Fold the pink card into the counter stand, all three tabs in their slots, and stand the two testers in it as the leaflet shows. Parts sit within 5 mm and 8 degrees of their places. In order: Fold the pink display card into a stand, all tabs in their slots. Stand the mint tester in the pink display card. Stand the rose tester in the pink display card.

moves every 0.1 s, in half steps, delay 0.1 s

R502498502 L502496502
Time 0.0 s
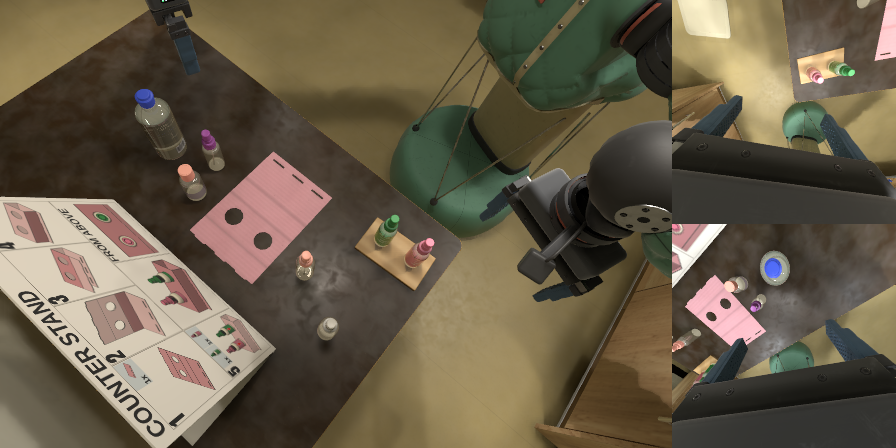C569 R452620368500600500455500589110e482617480 L569619285500600500455500589110e675618245

R502498502e501504486 Le494496499
Le502484502
Le506478501
L502496504e506478501
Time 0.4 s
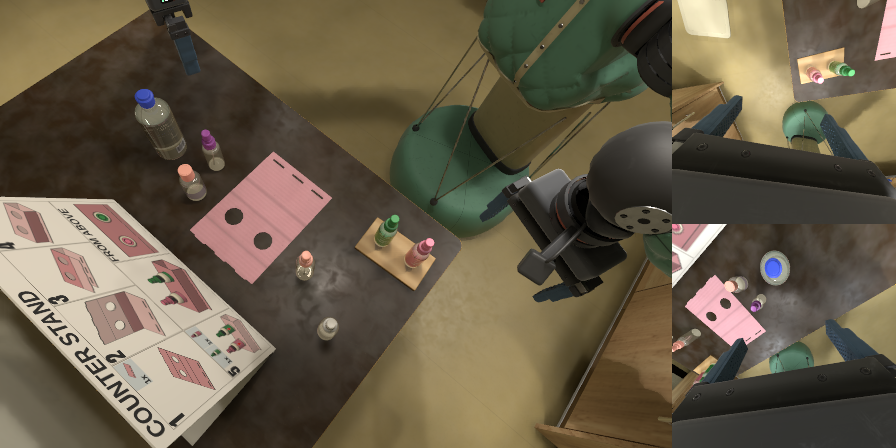C569 R452620368500600500455500589110e482617480 L569619285500600500455500589110e676616245

L500496504e506476501
Le508474501
Le502476502
Le502476502
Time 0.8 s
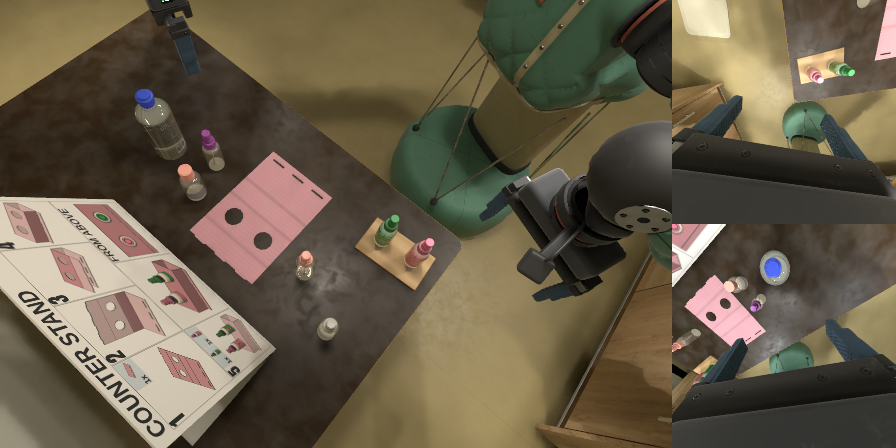C569 R452620368500600500455500589110e482617479 L569619285500600500455500589110e679610245

Le502478502
Le504476502
hold
hold
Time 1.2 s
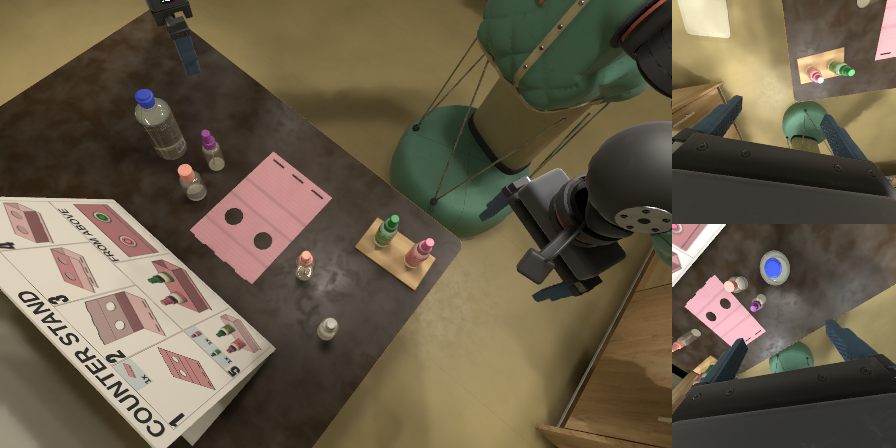C569 R452620368500600500455500589110e482617479 L569619285500600500455500589110e682605246

hold
hold
R519516494500496500494e500486502 L459512506500496500490e456496498
R537534485500492500500e499472510 L417526512498492502480e418492498
R544544482500490500500e501464512 L394534514498490502500e396494500
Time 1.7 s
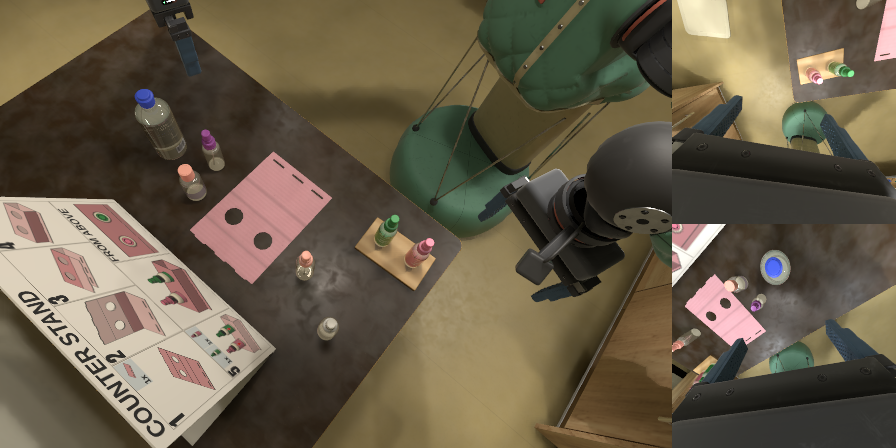C569 R454622367500600500454500589110e482616480 L567620285500600500454500589109e680604246

R544544482498488500494e501464506 L396534515498490502489e399500503
R548542480498488500500e502462502 L396534513498490502500
R548542482498490500500e501480492 L398532513498490504490
R548542480500490500500e500506482 L396534515498488504500
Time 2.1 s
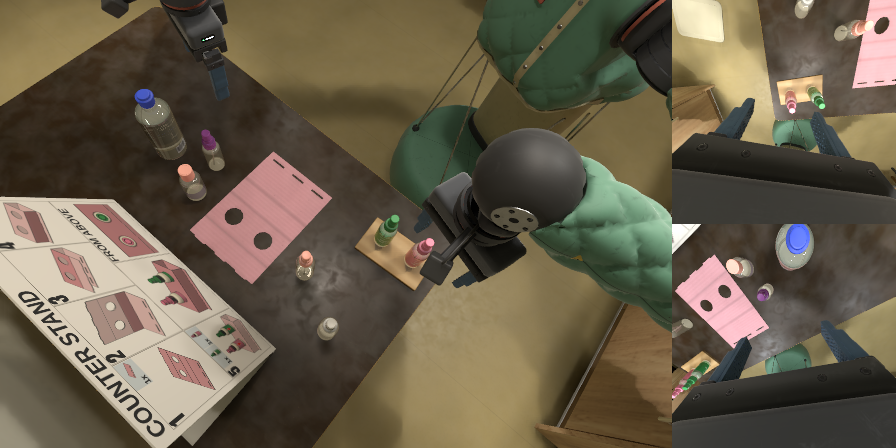C569 R463632363500600500447500585098e482608484 L545628288500600499448501585079e660602246

R546544480500488500495e500522480 L396536515498488504490
R546544480498488498500e500528478 L396534515498490502500
R546544482498490498500e498532478 L396534513498490502490
R546542480500490500500 L396532515498490504500
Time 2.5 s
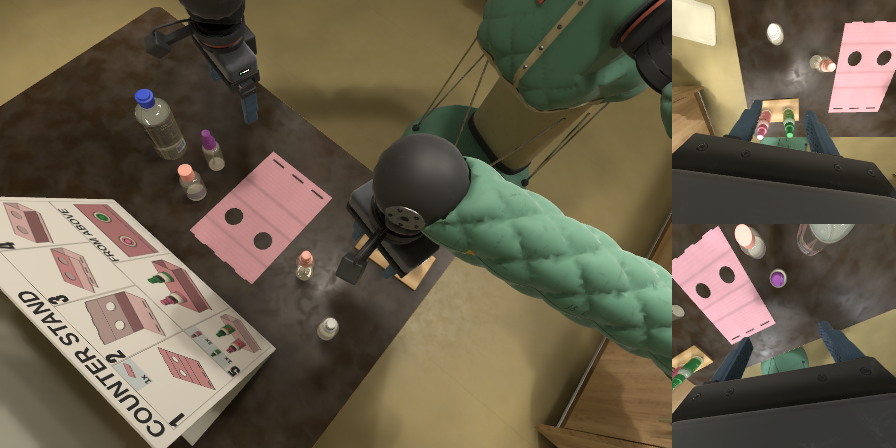C569 R472642358500600500441500580093e482609483 L523636290499600498441501581059e641603249

R548542480500490500494 L396532515498490504490
R548546480500488500500 L398538513500490504500
R544542480498488500500 L396534513500490502490
R546542480498490500500 L396532513498490502500
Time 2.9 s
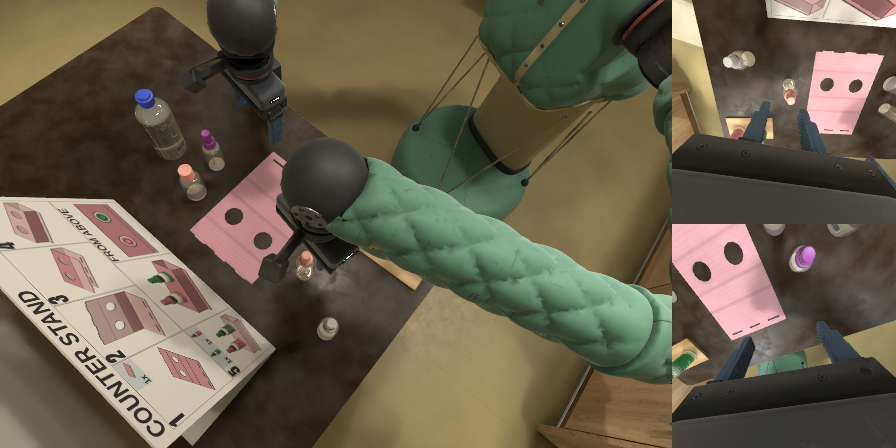C569 R481651354500600500435500576087e482614479 L502643292498600497436501576039e622604255

R546544482500490500493 L396532515498490504488
R546544482500490500500 L396536515498488504500e399518555
R546544480500488500500e503528470 L398538513498488504491e404518557
R546546482500488500500e505528472 L403542511498488504500e404522561
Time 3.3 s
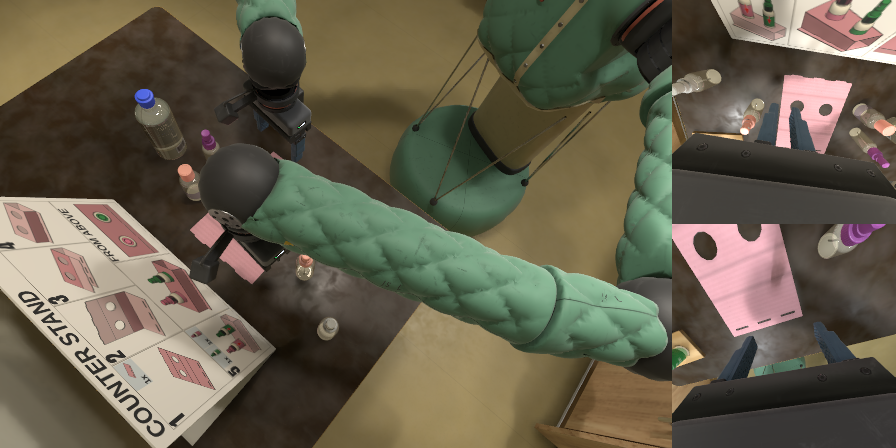C569 R491661349500600500429500571080e482620475 L480651294497600497430500571017e604607263

R544542482500490500500e505530470 L409552512498488504494
R533544487498492500500e504532478 L433572508498490504500
R523538490 L461586506498494502500
R512534495500498500500 L488582501498496502500
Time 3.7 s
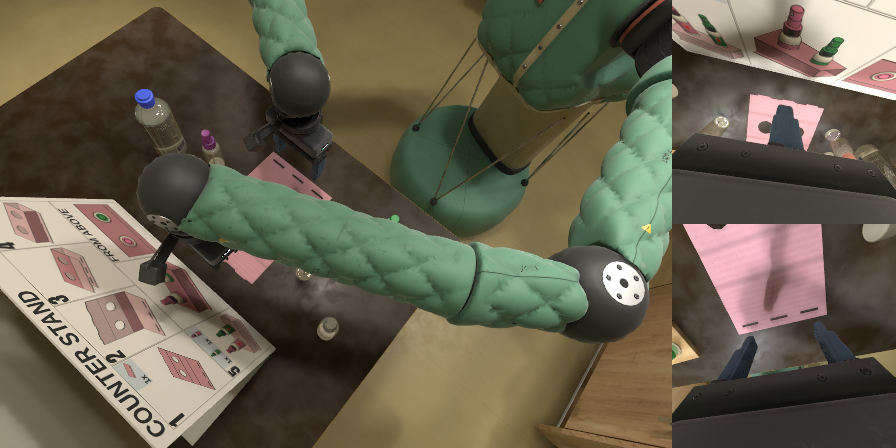C569 R499671345500600500424500565080e483624470 L462663296496600495424500565000e589611273

R508530499 L498562502
R504518502 L502532500
R502504502 L502510502
hold
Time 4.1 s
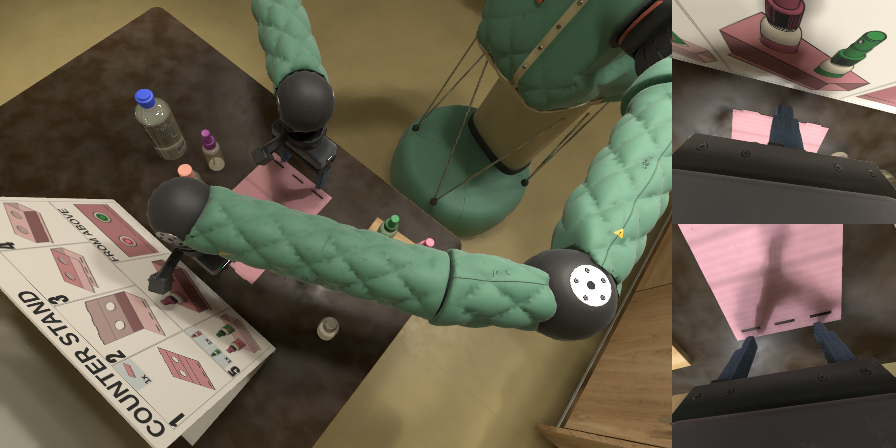C569 R501677345500600500424500564080e483628469 L460677296496600495423500564000e587618274

hold
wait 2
R502494504 L502494504
hold
hold
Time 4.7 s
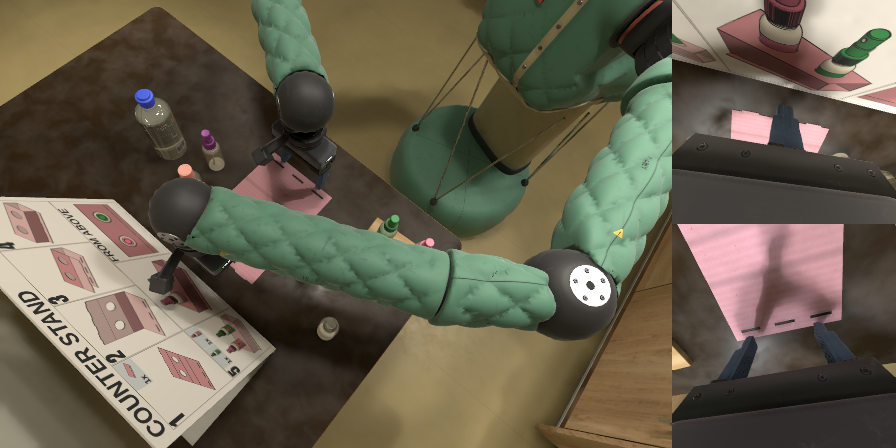C569 R501677345500600500424500564080e483628469 L460677296495600494423500564000e587618274

hold
hold
R501510506 L501510508
R501522510 L503524512
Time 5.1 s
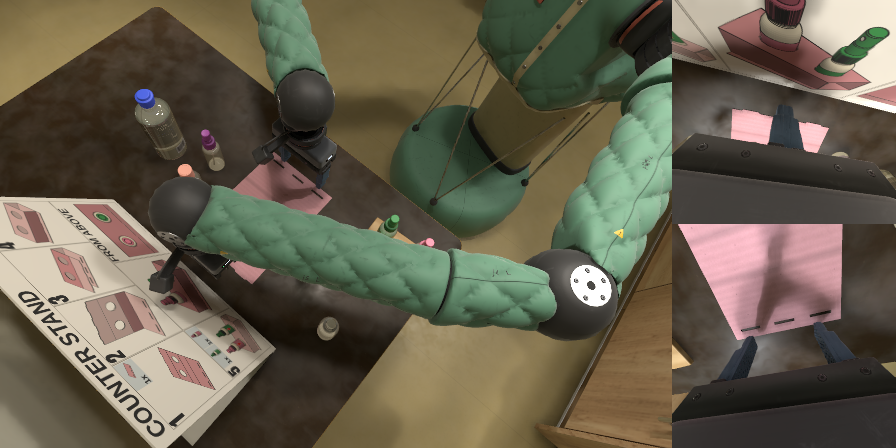C569 R501677345500600500424500564080e483627470 L460676296495600494423500564000e587618274

R501526510 L503530510
R501522506 L501522506
R502518502 L503510506
R502516502 L505502509
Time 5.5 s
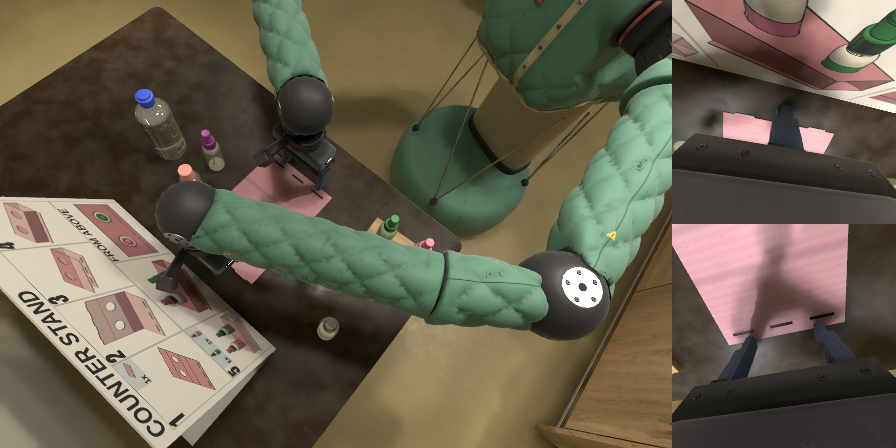C569 R501682346500600500424500564080e483630471 L460682298495600494423500564000e587621274

L507502509e493506507
L509500511e491502505
Re503516492 L509498511
L509496513e491510507
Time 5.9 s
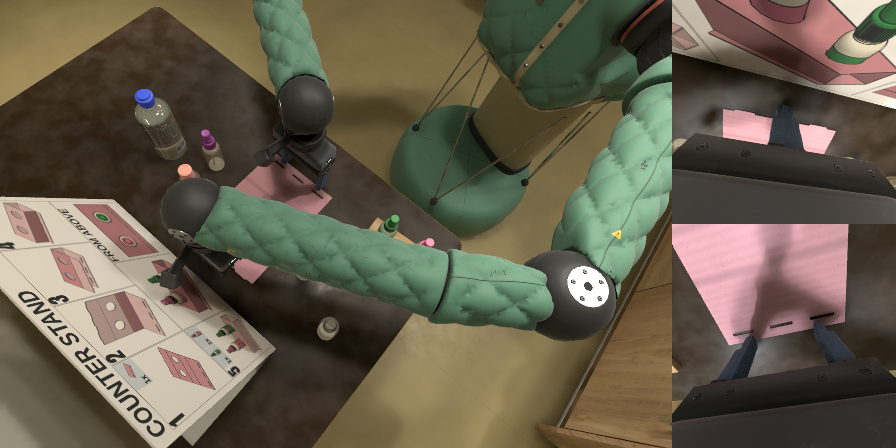C569 R501682346499600499423500564080e483630471 L461682299494600494423500564000e588620274

L509488513
R500516500 L509482513
L507466515
L510460517
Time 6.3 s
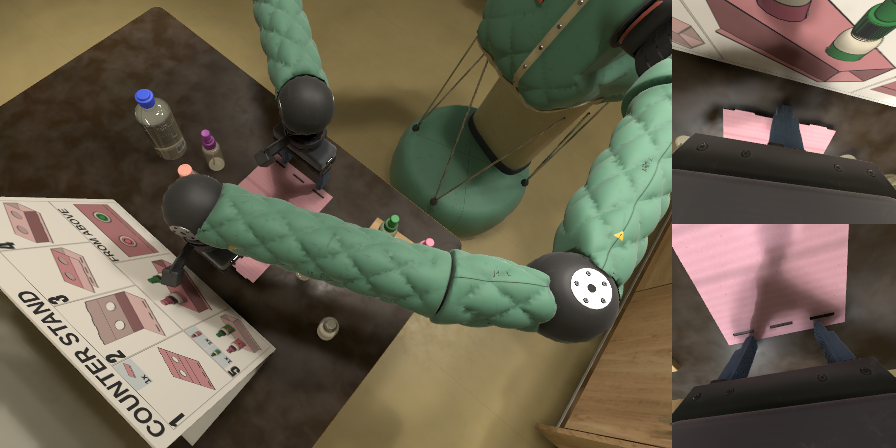C569 R501682346500600500423500564080e483631471 L462680299494600493423500564000e588620273

L514464523
L518474526
L521486530
L522488528
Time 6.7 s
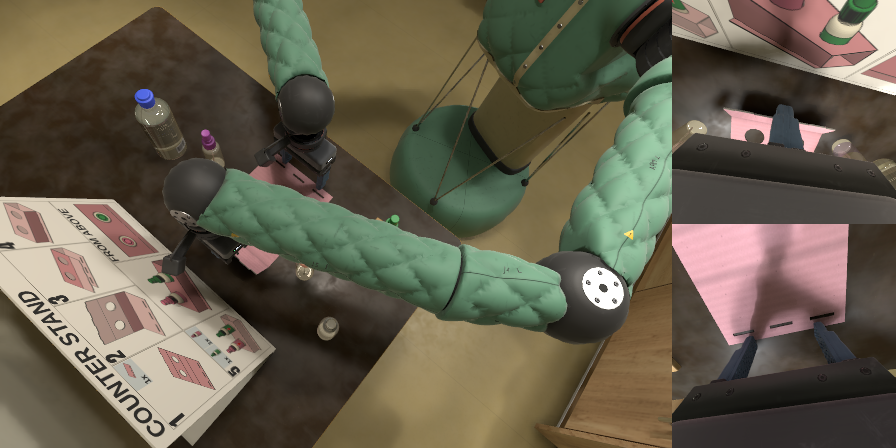C569 R501682346500600500423500564080e483631471 L464674302495600493423500564000e589617273

L523496530504502496500
L525500530
L525506530507500495500e496508502
L525512530509500493500
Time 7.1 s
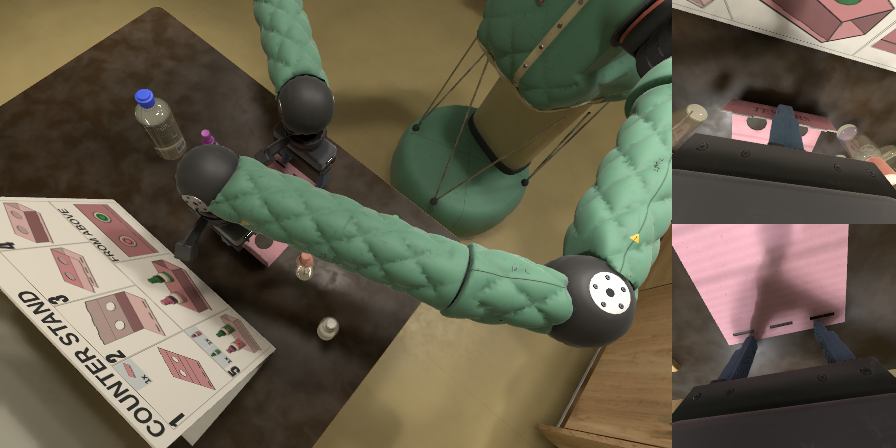C569 R501682346500600500423500564080e483631471 L469674308496600495424500565000e591618271

L522520526509500491500
L520530522509500491500
L513524515507500495500
L503512506
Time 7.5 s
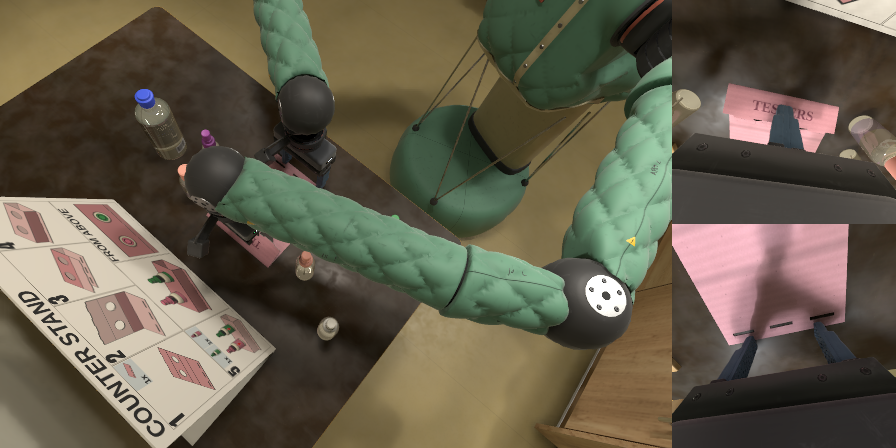C569 R501682346500600500423500564080e483631471 L473679313502600502424500565000e592620271

L489488489
L475474472498500502500
L467488461493500505500
L469514463493500507500
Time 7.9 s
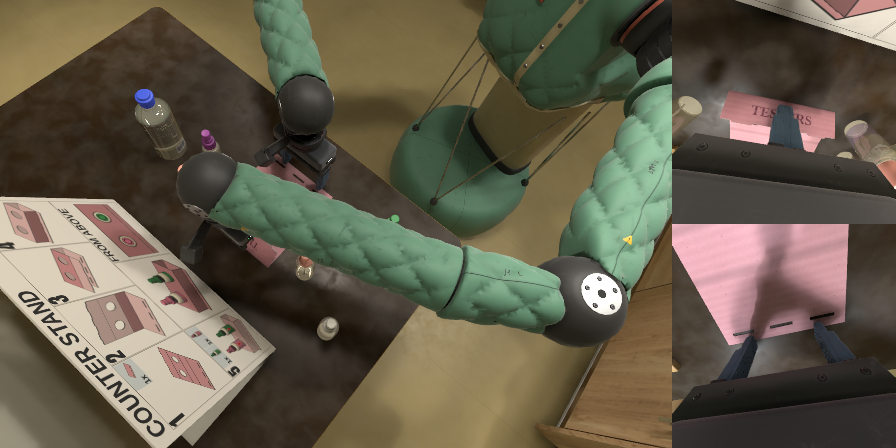C569 R501682346500600500423500564080e483631471 L470677309501600501424500565000e591620272

L480528474493500505500
L491526489496500504500e489510509
Re502510496 L498514498e489506505
hold
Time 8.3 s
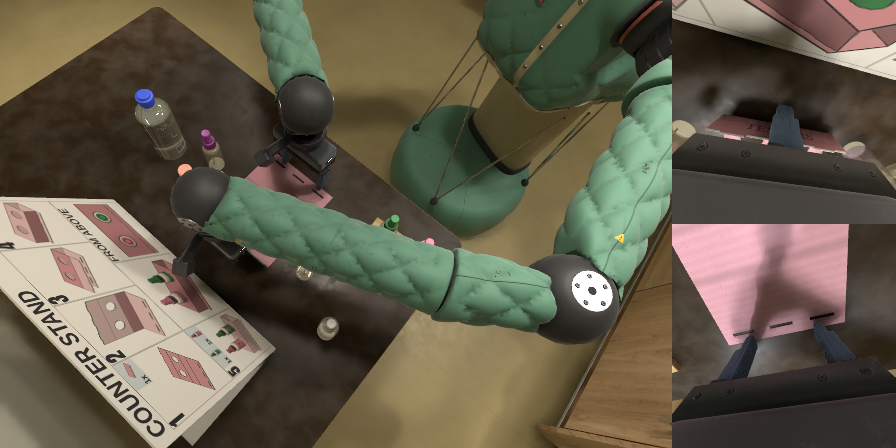C569 R501682346500600500423500564080e483631471 L466682305498600498424500565000e589621273

hold
hold
R500518502 L509500509
R502518502 L517500516498498500500
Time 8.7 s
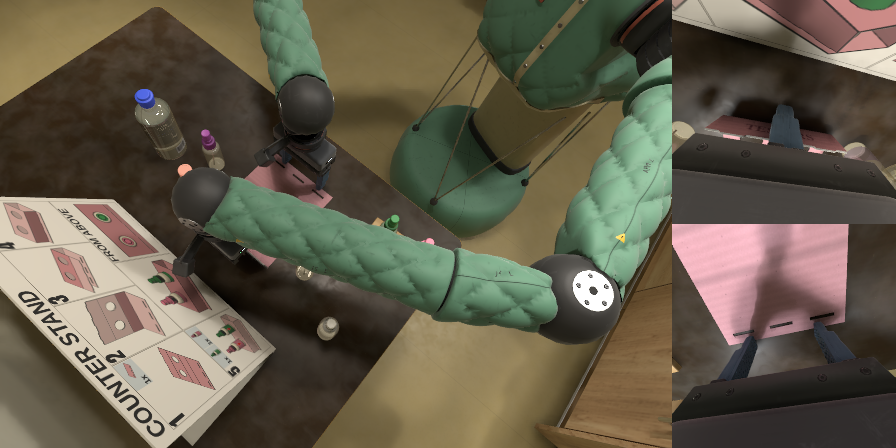C569 R501682346500600500423500564080e483630471 L466682305498600498424500565000e589621273

L518500520
L516500518500500500500
L511498513
L509494513
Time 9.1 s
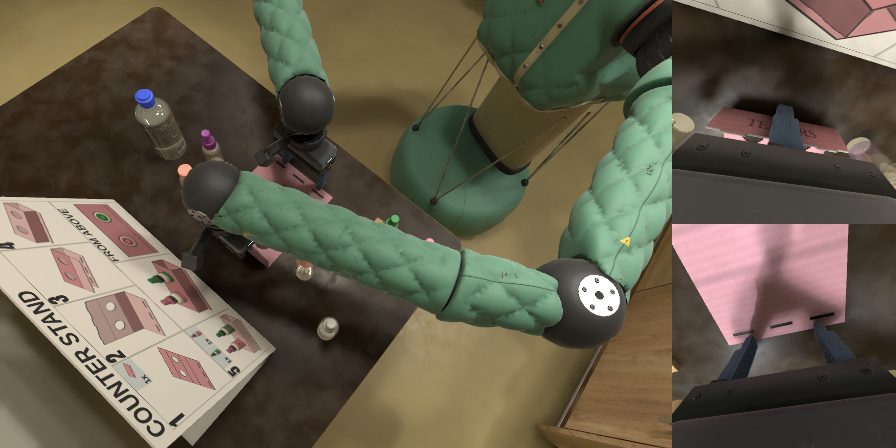C569 R501682346500600500423500564080e483630471 L468682307497600496423500564000e591621271

L507486513
L507476513
R500518500498502500500 L509466515496500504500
R500518500496500504500 L512462517489500509500
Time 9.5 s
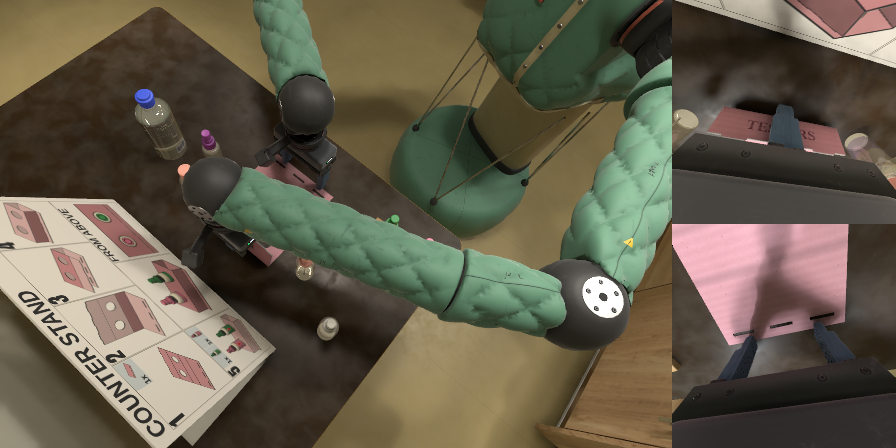C569 R501682346500600500423500564080e483630471 L469679307496600496423500564000e591620271

R500514500489500507500 L516464524485502513500
R500512500485502513500 L521468530485502513500
R500508500483502514500 L527474537489500507500e506486497
R498506500483500512500 L530478541e498488502
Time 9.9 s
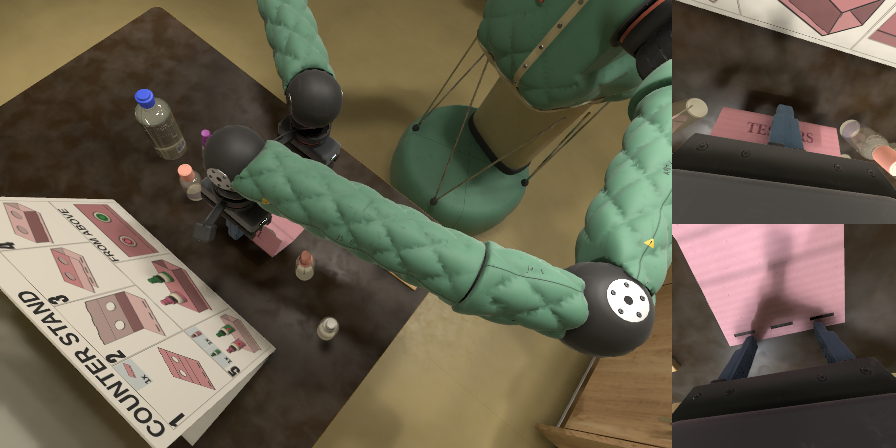C569 R501682346494600493423500564080e483630474 L471672310486598484423500564000e595616269

R498506500487500511500 L532484541
R498504500491500507500 L530486541
R498504500494500503500 L531484537507500495500
L529482537511502491500
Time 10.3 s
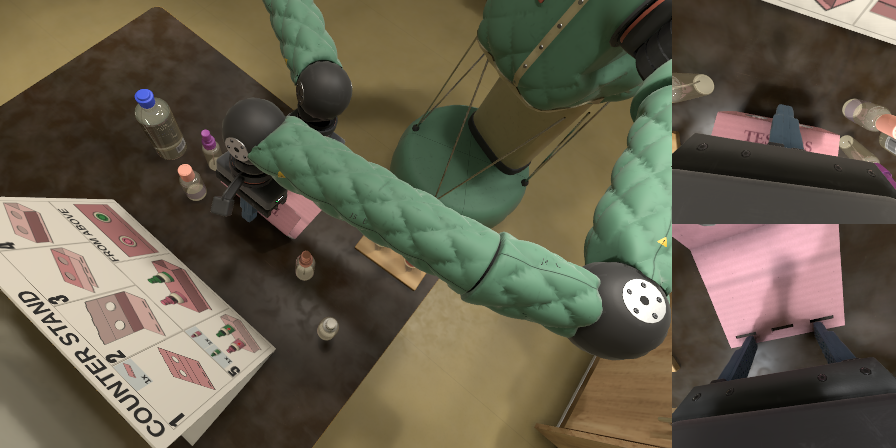C569 R501681346487598485423500564080e482631478 L477668318487598483423500564000e596613268

L518488522509500493500
R500504502 L507494511
hold
R500504502500500500500
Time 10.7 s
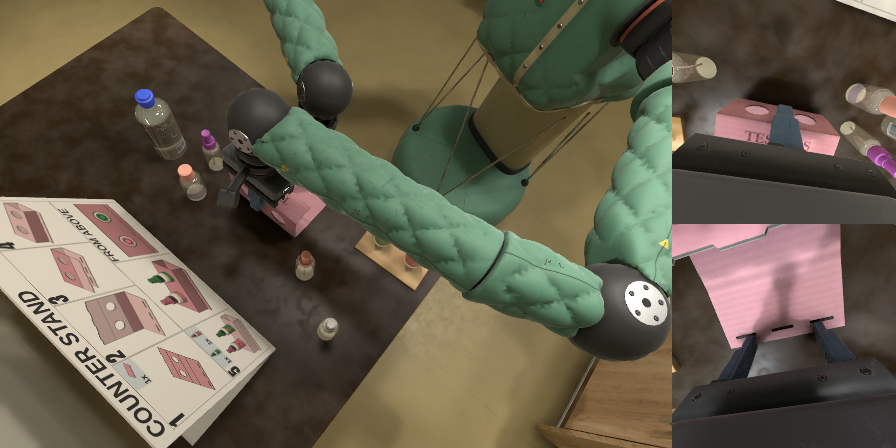C569 R501681346487598484423500564080e482631478 L480667321490599488423500564000e597613267

L502496502502500498500
R500508502507500495500 L504496504513500489500
R500510502513500487500 L503496506524500480500
R500512500515500487500e502512482 L504498504530500475500e476522516
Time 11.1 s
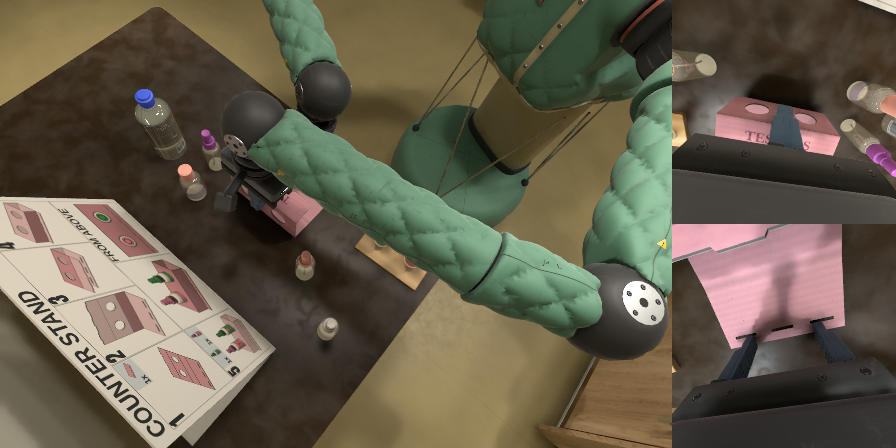C569 R501681346489599487423500564080e482631477 L481666322495600494423500564000e596613268

R500514500513500489500e502506476 L503498506533500473500
R500516500513500489500 L507496509533500473500
R500518502513500487500 L511498515533500473500
R500518502509500493500 L516498520531500473500
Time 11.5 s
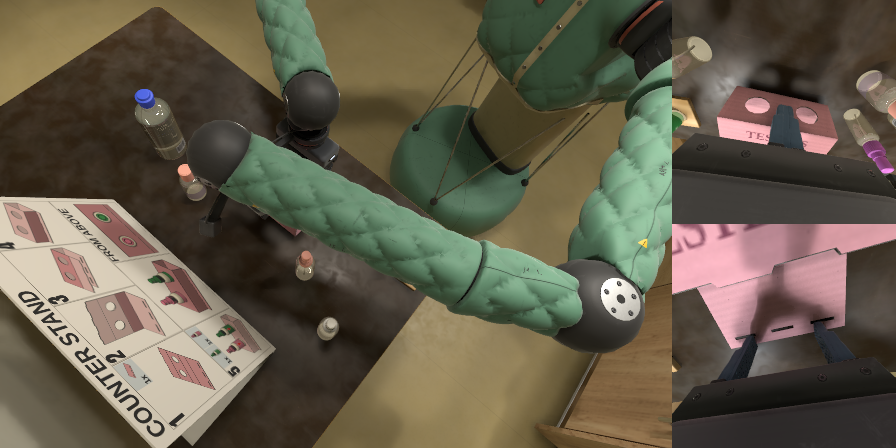C569 R501682346498600497423500564080e483630473 L482666323514598517423500564000e593617270

L524502528531500473500
L525502534530500475500
L529506535531500473500
R500516502494500503500 L527506535528500476500e485536515
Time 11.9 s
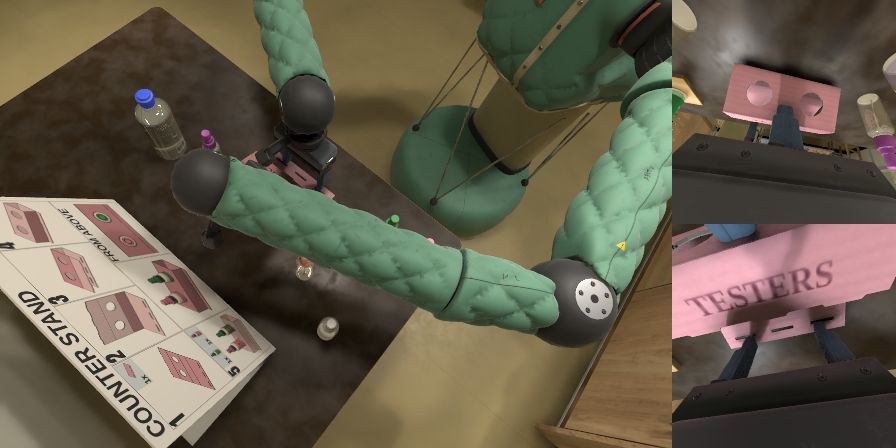C569 R501682346500600500423500564080e483630471 L486667328531587538423500564000e590624272

R500514502487500509500 L527508533524500480500
R500510502480500516500 L525506528515500487500
R500504502476500520500 L522506524
R500504502483500514500 L513500515
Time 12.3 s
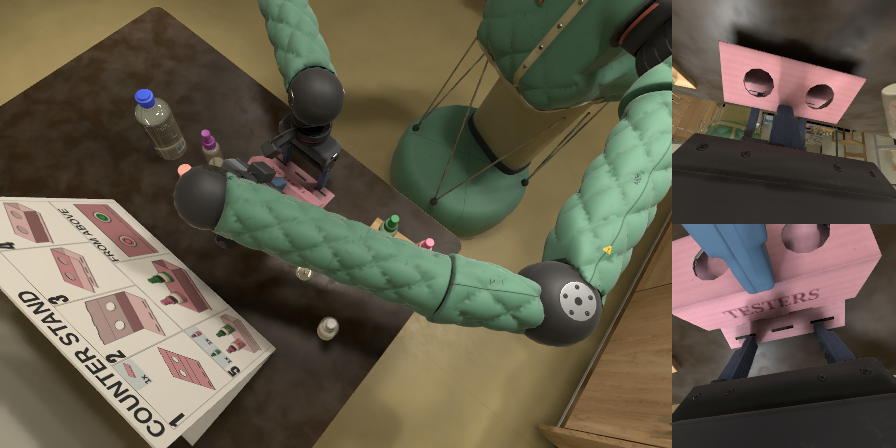C569 R501681346491599489424500564080e483630475 L491669334541577549423500564000e590630273

hold
L502496502
R502504502500500500500
hold
hold
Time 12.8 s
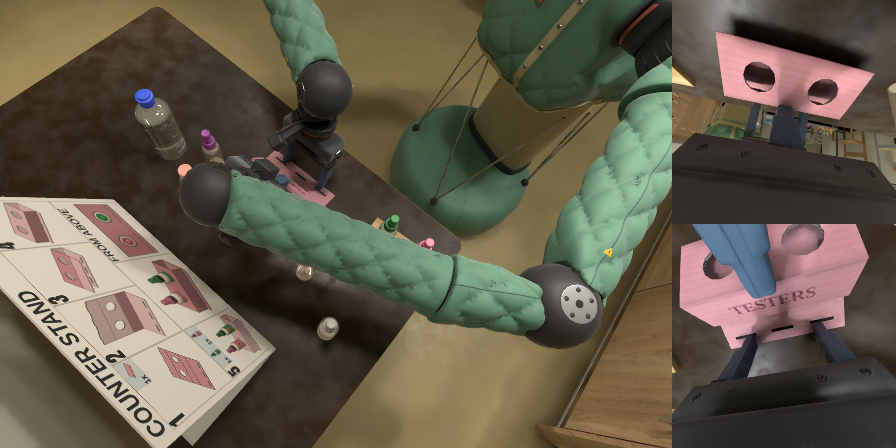C569 R501681346487598484424500564080e482630478 L492669335541577549423500564000e591631272

hold
L502498504
hold
hold
hold
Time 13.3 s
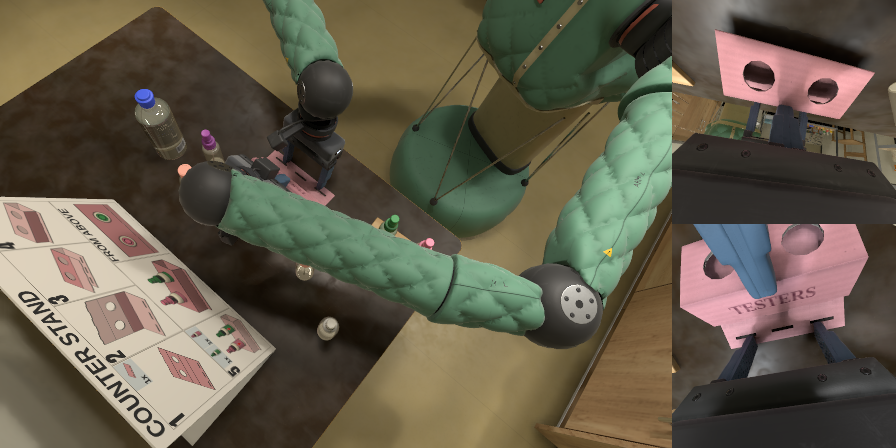C569 R501681346487598484424500564080e482630478 L492669335541577549423500564000e591631272

L487496485496500504500
L473496467493500505500
L462500452487500509500
L458510450483500514500
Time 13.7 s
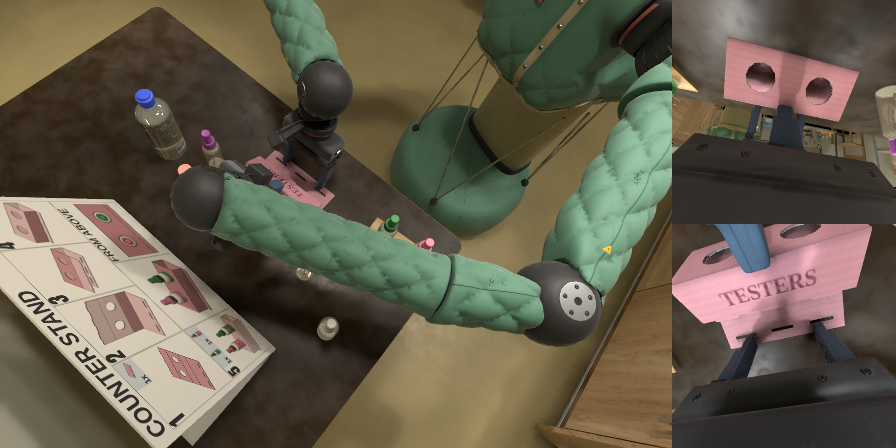C569 R501681346486598484424500564080e482630478 L488669331539579547423500564000e590629273

L458516450480500518500e481488514
L460524452478500518500e481488514
R500500502504500496500 L467528463481500514500e483494514
R502496502509500491500 L475528472485500513500
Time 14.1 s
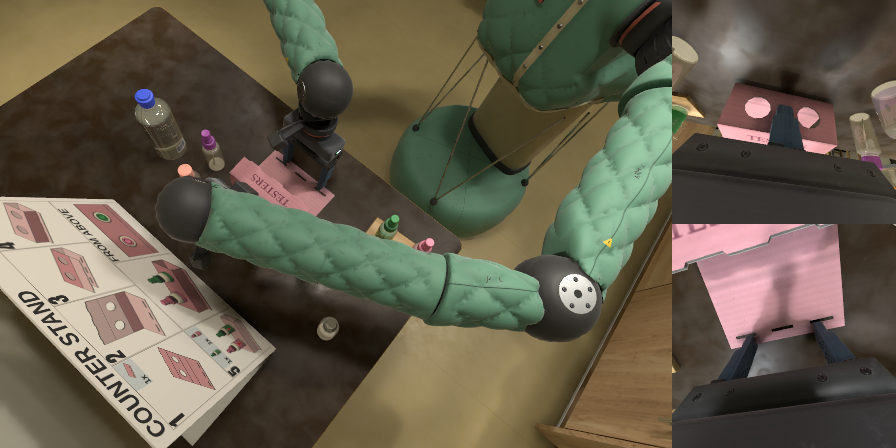C569 R501681346487598484424500564080e482630478 L480673320530589535423500564000e588626274

R500494502513500487500 L487524485489500509500
R502490502517500486500 L496516496493500507500
R505492507517498486500 L504510502495500506500
R511496509515498487500 L504508504496500504500
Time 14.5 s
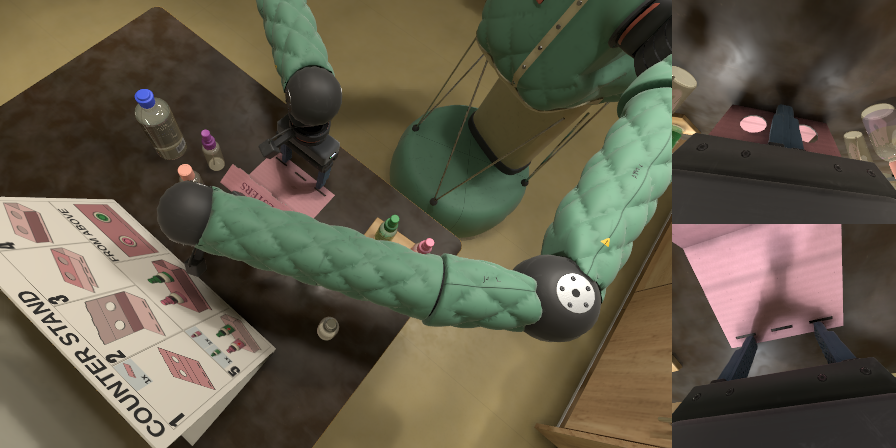C569 R501681346496600495423500564080e483630475 L477678317525592530423500564000e588626274

R509506509 L504506504496500504500
R504514504 L503506506496500504500
R502518504
R500522502 L502500504498500502500
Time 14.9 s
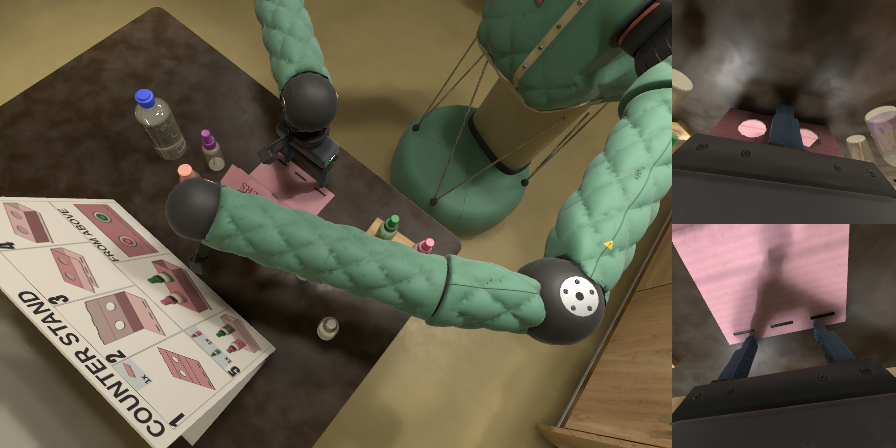C569 R502682348500600499423500564080e483630472 L478680318522594527423500564000e589626273

hold
hold
hold
R502522502
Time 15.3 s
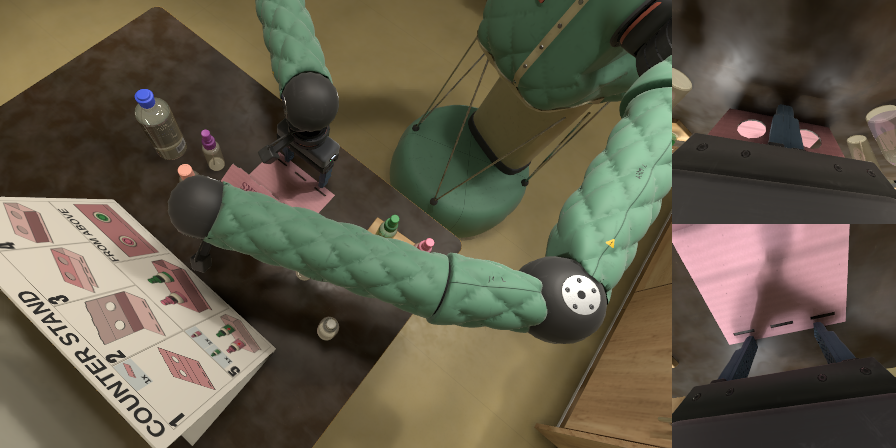C569 R502682348499600499423500564080e483630472 L478680318522594526423500564000e589626273

hold
hold
L509502511489500509500
L516508522480500516500
L518506522478500518500
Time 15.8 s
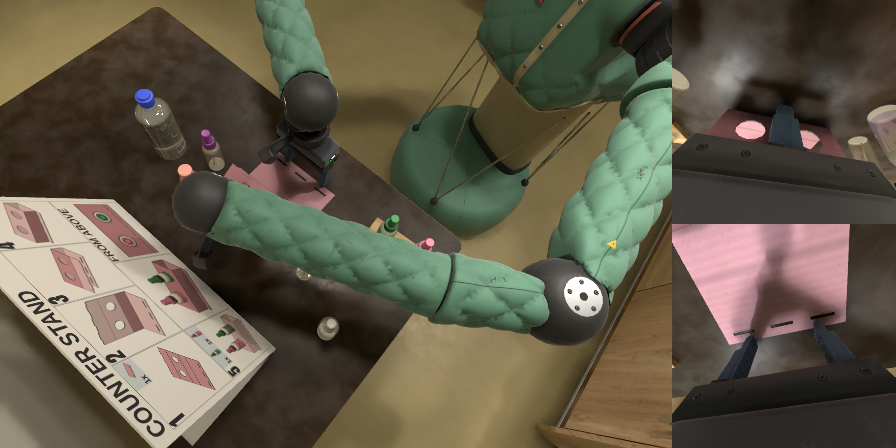C569 R502682348499600499423500564080e483630472 L479681319518596522423500564000e590626273

L514500517487500511500
L509496511500500500500
L507494511513500489500
L507490511520500484500
